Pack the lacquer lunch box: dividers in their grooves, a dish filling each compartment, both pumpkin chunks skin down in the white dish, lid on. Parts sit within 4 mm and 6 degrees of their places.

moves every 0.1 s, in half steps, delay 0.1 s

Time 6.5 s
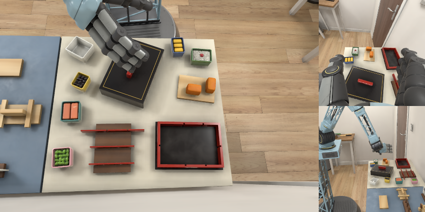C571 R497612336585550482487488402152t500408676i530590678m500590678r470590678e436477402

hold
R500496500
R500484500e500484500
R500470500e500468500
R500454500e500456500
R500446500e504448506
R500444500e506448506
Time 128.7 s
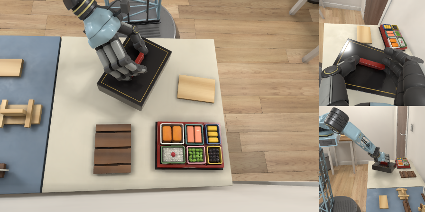C571 R498640329563567461467477408065t500453676i530541678m500541678r470547678e385516401

R571496413500552500500t500509499i500498500m500498500
R571496411498554502500t500508499r500491499
R573496409498556502500t500506499r500492499
R571496411498554502500t500505499i500501500m500501500r500492499
R573496411498554502500t500504500r500493499
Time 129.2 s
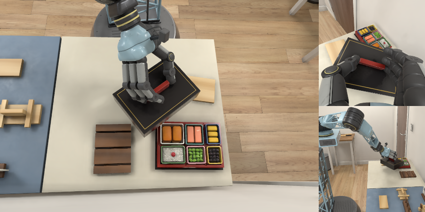C571 R515639305539567437430477433062t500454676i530540678m500540678r470548679e405521376

R571498409500554502500t500503500i500502500m500502500
R573496409500554502500
R573500411500552502500e633542420
R566508421498546502500t500506499i500499500m500499500r500492499e619552435
R553518434498534502500t500507499
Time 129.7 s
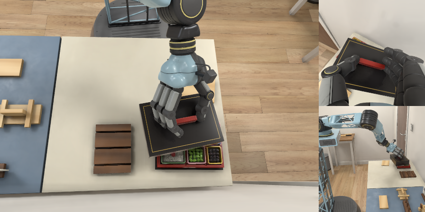C571 R532638283508567426407478470065t500453676i530541678m500541678r470548678e436530356

R533524456498520502500r500491499
R516524479r500492499
R504516494
R500506498500502500500t500506499r500493499
R500500500t500505499
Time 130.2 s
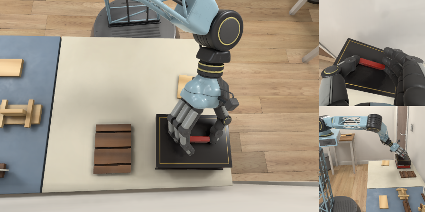C571 R538643275498566425404477482063t500454676i530540678m500540678r470548678e445536352

R500500502500500500500m500501500
Ri500501500
R500498500t500504500
Rt500505500
Rr500492499
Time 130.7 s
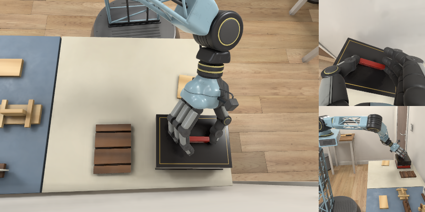C571 R538643275498567425404477482064t500453676i530541678m500541678r470548678e445536352

R500500502t500507499i500499500m500499500r500492499
R500510500
R502520500498500500500
R504524500t500506499
R504524502
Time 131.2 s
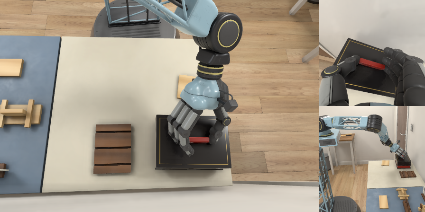C571 R538646275498566425404477482063t500454676i530540678m500540678r470548678e446538351

R504526502498500500500t500504500m500501500r500493500
R502526500i500501500e502532500
R500520500t500503500e496522502
R500514502500500498500
R502504502t500505499r500492499
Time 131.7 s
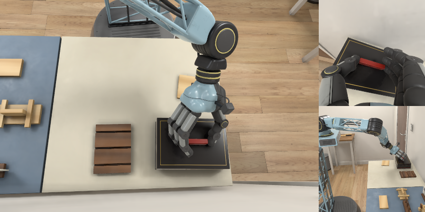C571 R539652275498565424404477483064t500453676i530541678m500541678r470548678e447544351

R502496500t500506499i500499500m500499500
R500496500r500491499
Rr500492499
hold
hold
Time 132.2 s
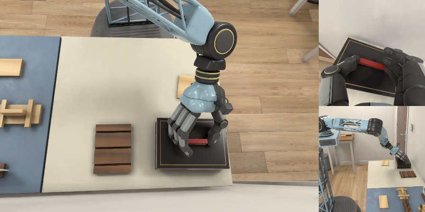C571 R539652275498565424404477483063t500454676i530540678m500540678r470548678e447544351

Rt500505499i500501500m500501500r500493499
Rt500504500
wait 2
R500500500t500502500r500497500
Rt500501500r500501500
Rt500500499
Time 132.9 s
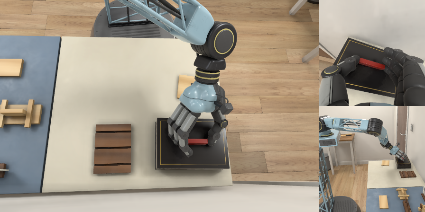C571 R539652275499565424404478482065t500453676i530541678m500541678r470548678e447544351

Rt500499500i500501500m500501500r500501500
Ri500502500m500502500r500501500
Rt500498500r500501500
Rt500495500i500506500m500506500r500505500
Rt500492500i500511500m500511500r500508500
Ri500511500m500511500
Rt500495500r500504500
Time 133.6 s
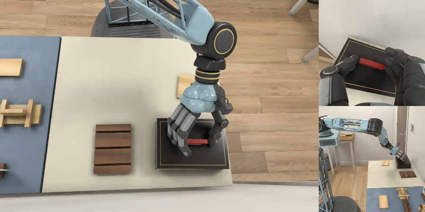C571 R539652275499565424404478482078t500447676i530549678m500549678r470555678e447544351

Rr500500499
R500492500r500498500
R500480500t500498500i500502500m500502500r500499500
R500454502t500495500i500505500m500505500r500503500
R497432508t500492500i500508500m500508500r500507500
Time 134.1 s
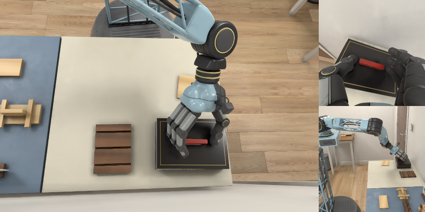C571 R539649275499565424404478482088t500444676i530554678m500554678r470556678e446540351

R492416523t500491500i500508500m500508500r500507500e475438510
R486416547i500506500e467438516
R483426567e467442517
R478440581e466450519
R478452583e468460520
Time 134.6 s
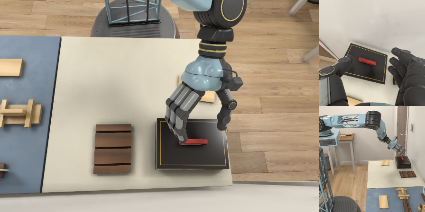C571 R536630286499565424404478482105t500435676i530563678m500563678r470563678e438525355

R478460579e473468518
R483472559e477476514
R491482539e485486509
R494492520
hold
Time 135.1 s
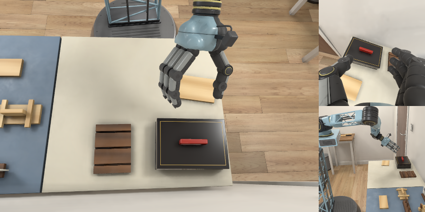C571 R532622301499565424404478482105t500434676i530563678m500563678r470563678e433520358

hold
hold
hold
hold
hold
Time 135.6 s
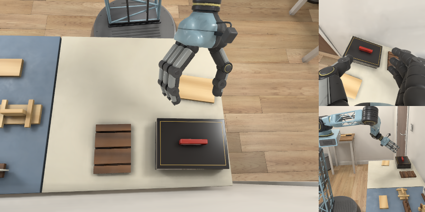C571 R532622301499565424404477482105t500434676i530563678m500563678r470563678e433520358

hold
hold
hold
hold
hold
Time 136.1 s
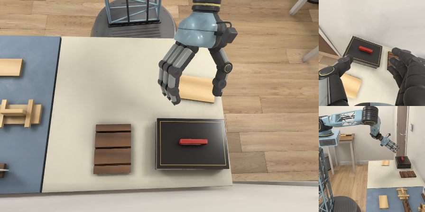C571 R532622301499565424404477482105t500434676i530563678m500563678r470563678e433520358

done
